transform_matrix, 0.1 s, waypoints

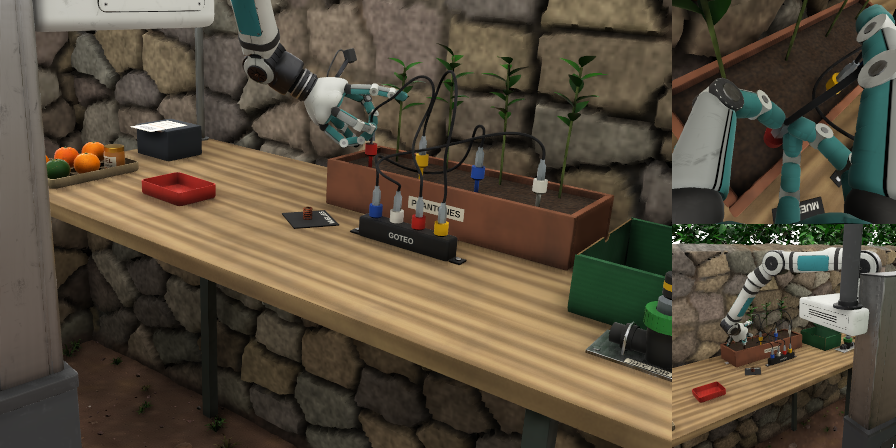R 744 200 162, 64 -57 -51, -76 -36 -55, 8, tips 0 -12 132, 89 -30 145, 10 5 132, 0 13 133, -100 -33 140. Base. Camera -331 -832 476, 65 69 -33, 73 -68 4
matrix: -0.133 -0.755 0.642 0.744 -0.736 -0.358 -0.574 0.200 0.664 -0.549 -0.508 0.162; gripper: 0.008; thumb: 0.000 -0.012 0.132; index: 0.089 -0.030 0.145; middle: 0.010 0.005 0.132; ring: 0.000 0.013 0.133; little: -0.100 -0.033 0.140
base: 0.000 0.000 0.000

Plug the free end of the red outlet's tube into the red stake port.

matrix: -0.132 -0.753 0.645 0.745 -0.742 -0.356 -0.568 0.203 0.657 -0.554 -0.512 0.161; gripper: 0.000; thumb: 0.000 0.010 0.111; index: 0.093 -0.031 0.143; middle: -0.008 -0.011 0.111; ring: 0.006 -0.009 0.112; little: -0.102 -0.033 0.139
